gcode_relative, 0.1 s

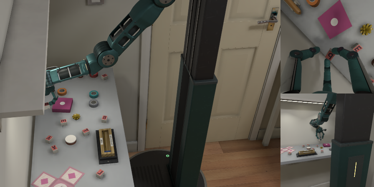R 589 -40 89, 6 -20 -98, -27 94 -21, 36, tips 0 -32 152, 20 12 153, -21 12 153. Base. Camera 422 1397 1258, -15 -77 -62, -99 17 3

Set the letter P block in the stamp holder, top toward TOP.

G91 G1 X-3.3 Y1.7 Z3.4 A1.1 B-1.9 C-3.0 S21.6
